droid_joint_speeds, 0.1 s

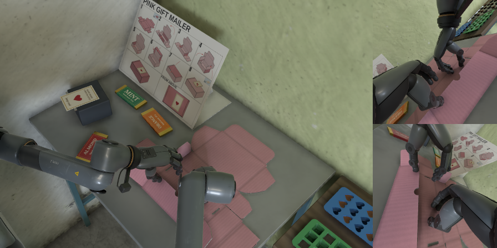R joints 30 36 -40 96 57 -59 -19, 575 -90 18, 1 -2 -100, 50 86 -1, 25, tips 16 26 123, 25 67 124, 6 69 124, -15 70 121. L joints 22 34 -57 111 -6 -58 57, 533 9 56, 26 -8 -96, -91 32 -28, 42, tips 17 -17 123, 26 -76 125, 6 -76 124, -15 -76 121. Torso joints 668. Base. Camera 137 -507 1024, 44 49 -75, 74 -68 0

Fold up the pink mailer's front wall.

[0.00, 0.00, 0.00, 0.00, 0.00, 0.00, 0.00, 0.75, 0.000, 0.000, 0.000, 0.000, 0.000, 0.000, 0.000, 0.000, 0.000, 0.000, 0.000, 0.000, 0.00, 0.00, 0.00, 0.00, 0.00, 0.00, 0.00, 0.72, 0.000, 0.000, 0.000, 0.000, 0.000, 0.000, 0.000, 0.000, 0.000, 0.000, 0.000, 0.000, 0.000, 0.000, 0.000, 0.00]
